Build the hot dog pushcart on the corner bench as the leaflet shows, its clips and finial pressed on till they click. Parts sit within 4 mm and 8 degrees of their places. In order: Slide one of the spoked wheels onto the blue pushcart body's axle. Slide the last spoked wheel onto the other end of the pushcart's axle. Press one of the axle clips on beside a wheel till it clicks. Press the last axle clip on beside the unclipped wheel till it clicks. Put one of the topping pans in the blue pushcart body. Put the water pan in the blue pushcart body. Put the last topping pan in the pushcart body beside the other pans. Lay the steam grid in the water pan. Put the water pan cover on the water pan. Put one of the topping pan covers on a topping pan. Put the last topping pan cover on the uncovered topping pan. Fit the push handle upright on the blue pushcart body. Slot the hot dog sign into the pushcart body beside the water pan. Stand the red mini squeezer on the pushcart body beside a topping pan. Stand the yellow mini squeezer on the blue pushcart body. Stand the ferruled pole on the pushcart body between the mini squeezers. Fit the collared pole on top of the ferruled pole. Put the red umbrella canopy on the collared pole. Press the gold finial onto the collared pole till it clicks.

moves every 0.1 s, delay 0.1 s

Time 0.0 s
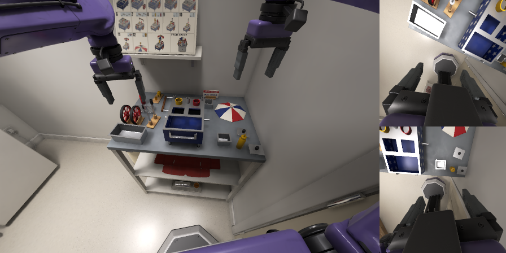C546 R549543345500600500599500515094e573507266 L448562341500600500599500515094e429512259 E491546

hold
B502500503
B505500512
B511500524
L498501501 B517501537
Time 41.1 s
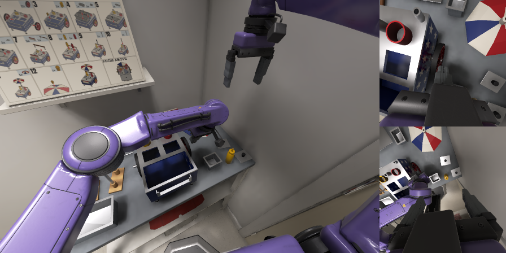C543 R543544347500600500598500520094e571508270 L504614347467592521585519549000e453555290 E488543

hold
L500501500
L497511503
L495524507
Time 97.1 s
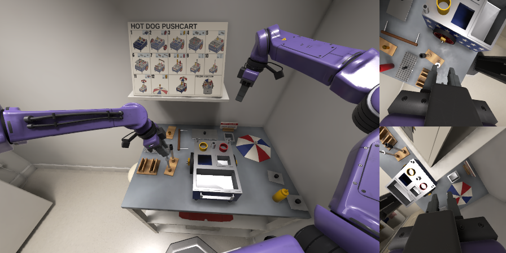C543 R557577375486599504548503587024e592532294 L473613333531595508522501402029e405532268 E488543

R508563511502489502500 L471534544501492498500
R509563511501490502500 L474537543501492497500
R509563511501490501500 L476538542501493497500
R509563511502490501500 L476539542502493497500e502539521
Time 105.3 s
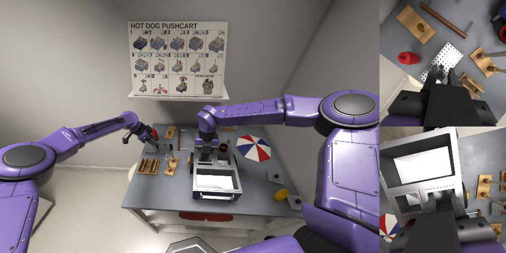C543 R518629331499598480400500506039e587544305 L449645371536592517543500410029e408565286 E488543

R500507500
R500506500
R500505499
R500504499
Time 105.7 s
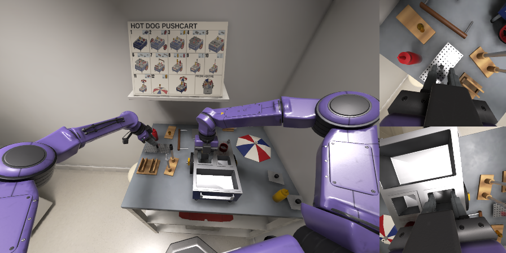C543 R518631331499598480400500506039e587545306 L449645371536592517543500410029e408565286 E488543

hold
hold
hold
R500499500500500500490
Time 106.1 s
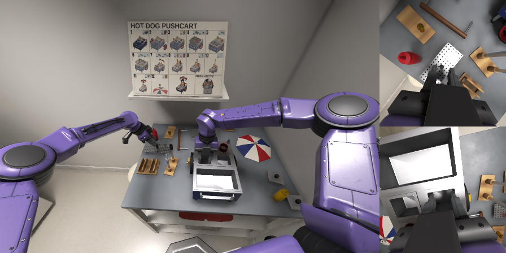C543 R518633331499598480400500506039e587546306 L449645371536592517543500410029e408565286 E488543

hold
hold
hold
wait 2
R501484502 L502511502
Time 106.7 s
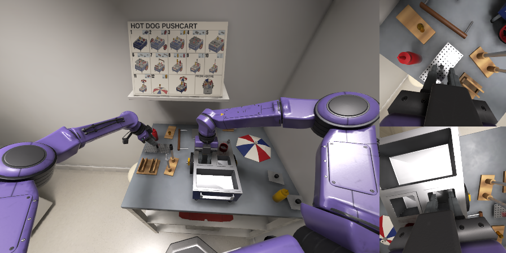C543 R518632331499598480400500506029e587545306 L449645371536592517543500410029e408565286 E488543

R503468504 L503522503
R515459508 L504528503
R529460511 L504524503
R541463514 L504519502
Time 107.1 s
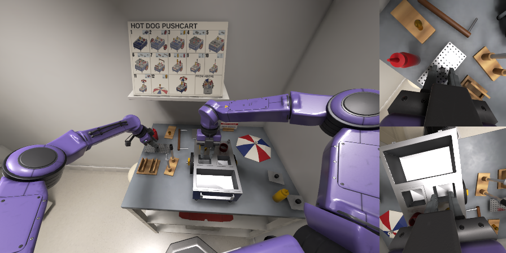C543 R521622333499598480400500506029e589542303 L451652372537591517542500409029e411569288 E488543

R547464515 L503513502
R550465515e524491476 L502508501
R550465516e521491476 L501503500500500500471
R550465516
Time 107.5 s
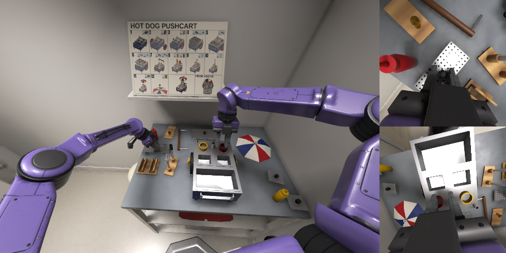C543 R538609338498598480400499506029e599539295 L451657373536592517543500409029e412573289 E488543

R548468515
R534478510
R517489505
hold
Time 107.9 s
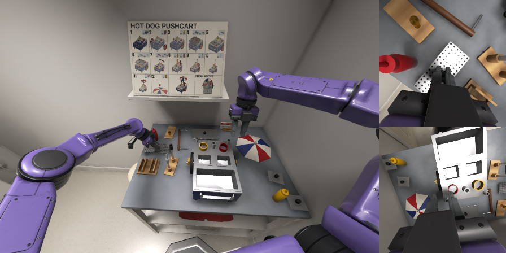C543 R552599343498598480400499506029e604537288 L451657373536592517542500409011e412573289 E488543

L499500500
hold
hold
hold
L500479500
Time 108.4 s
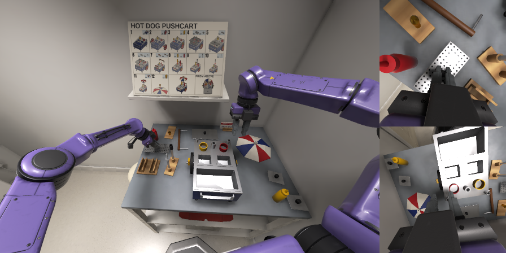C543 R553598343499598480400500506029e605537288 L451657373536592517542500409011e412573289 E488543

L500457500
L500439500
L501434498
L502433498
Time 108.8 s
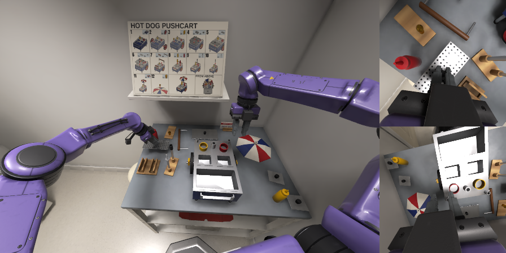C543 R553598343499598480400500506029e605537288 L451645373536592517543500410011e411565287 E488543

L505434496
L514440489e496468487
L525448480
L536463470500500500500
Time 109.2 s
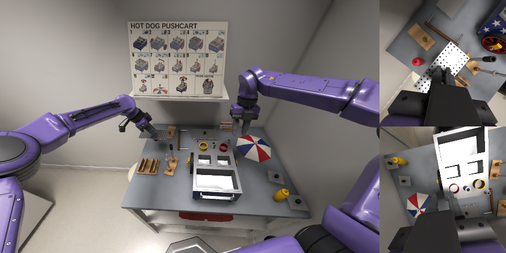C543 R553598343499598480400500506029e605537288 L453622371536592517543500410011e410553283 E488543

L545478463
L550490459
L551496458
L551499457
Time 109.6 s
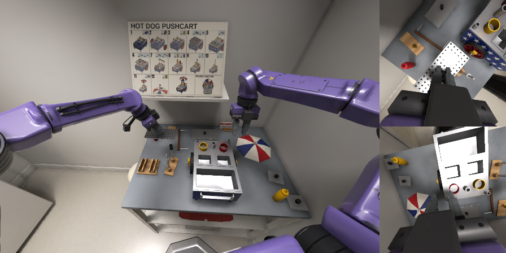C543 R553598343499598480400500506029e604537288 L468612360536592518543501410011e410541278 E488543

L551500457500499499500
L551500457
L551500458e523480493
L551499458e527482493
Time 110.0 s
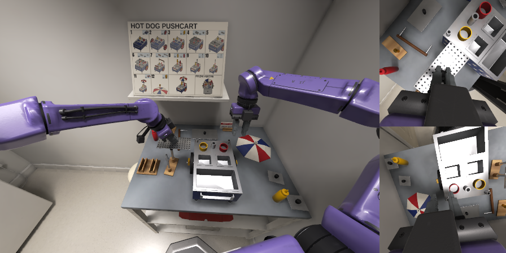C543 R553599343499598480400500506029e605537288 L486612344536591519544501410011e416532274 E488543

L551499458e530482493
L551500458
L551500458
L551501458499500500500
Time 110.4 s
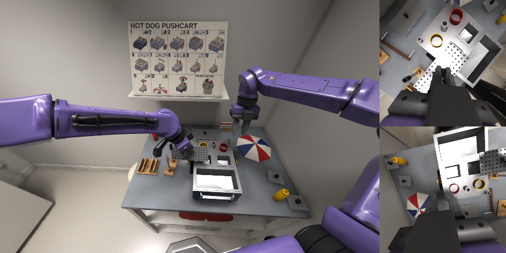C543 R553598343499598480400500506029e604537288 L505612329536591518544501410011e427525271 E488543

L550502459500499500500
L546512462
L539520467
L525519478
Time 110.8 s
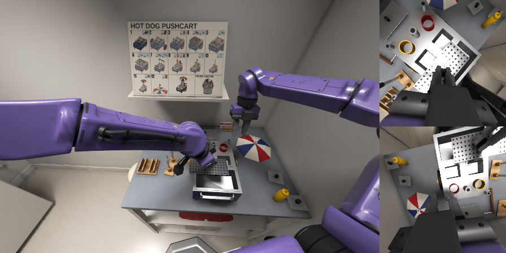C543 R553598343499598480400500506029e604537288 L523614315536591519545501411011e442519267 E488543

hold
hold
hold
hold
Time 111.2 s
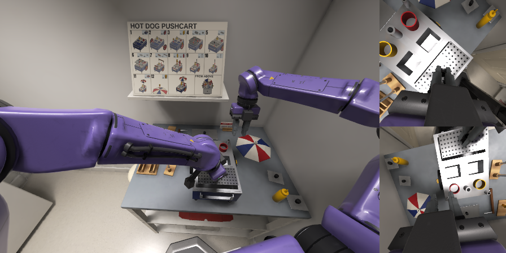C543 R553599343499598480400500506029e604537288 L529619309536591519545501411011e449519266 E488543

hold
Le490506509
Le483512516
L500499500e478516521
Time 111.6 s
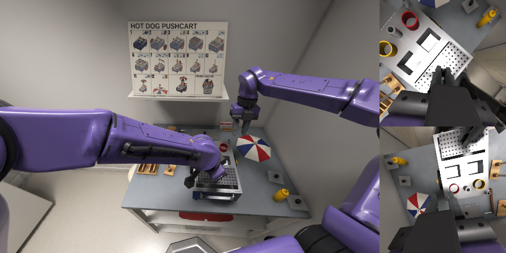C543 R553598343499598480400500506029e604537288 L529619309536591519545501411011e448520266 E488543

L499500500e477519523
Le476523524
L500501500e480523521
L500506500e489517514
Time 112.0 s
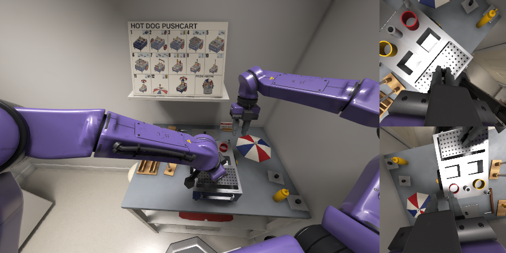C543 R553598343499598480400500506029e605537288 L529619309536591519545500411011e441527274 E488543

L500511500e498510508
L499515499499500500500e504506505
L500518499e507505504
L500523499e509506504
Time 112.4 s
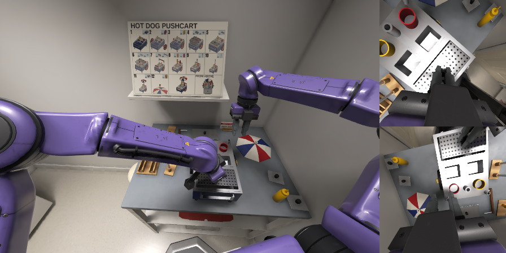C543 R553598343499598480400500506029e605537288 L529622309536591518545500411011e438531278 E488543

L500526500e510508506
L499526500e507511508
L499522500e506510507
L499516499
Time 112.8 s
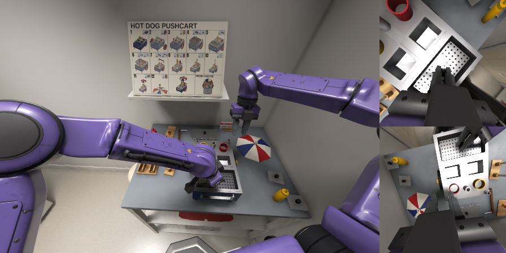C543 R553598343499598480400500506029e604537288 L529631309536592518545500411011e441534281 E488543

L500510499
hold
hold
hold
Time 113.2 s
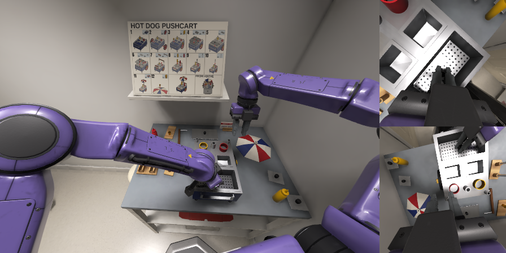C543 R553598343499598480400500506029e604537288 L529635309536591518545500411011e443536282 E488543

R499509509498513504506 L500500500500501500510
R499517518497525507500 L499498500500501500506
R501522526496535508500 L497484499
R503521528497537508500 L492469498
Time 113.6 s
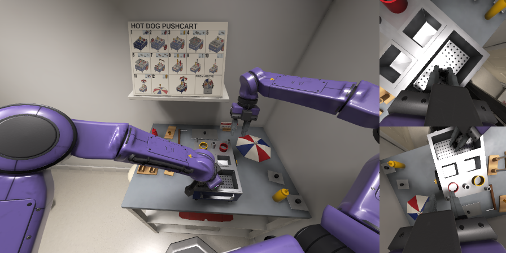C543 R553601346492597478402497519035e605539290 L529635309536591518544500410017e443536282 E488543

R501520529497537508500 L479464500
R497520529497537508500 L464469502e456491490
R491522531496537510500 L449480507e446498490
R486525533496536511500 L439488511e440504488
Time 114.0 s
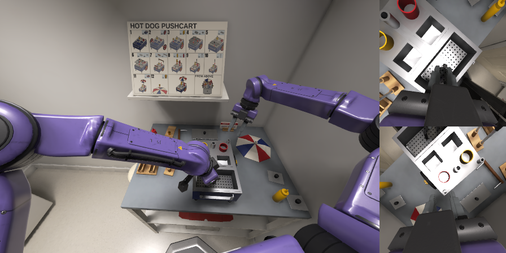C543 R553609356474595482421490561035e607546293 L522624309536591518544500410017e432532279 E488543

R485528535496536511500 L434494513e439508484
R485530535496537511500 L434495513e439511480
R485533536496538509500 L434495512e442514477
R484535538496538507500 L434494511e444517474
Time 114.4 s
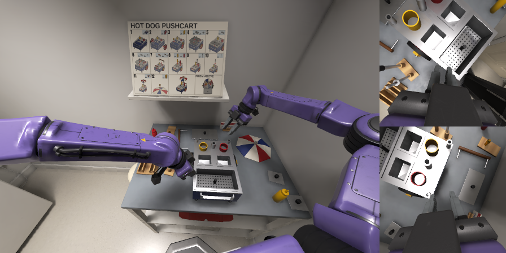C543 R548618368456589492457486589035e607554297 L500620313537591518544500410017e411533273 E488543

R478535541496538506500 L433495512e448519471
R473534544496537506500 L433495513e452521468
R469534545497537507500 L433495513e458521467
R468534546497536507500 L433495513e463522467
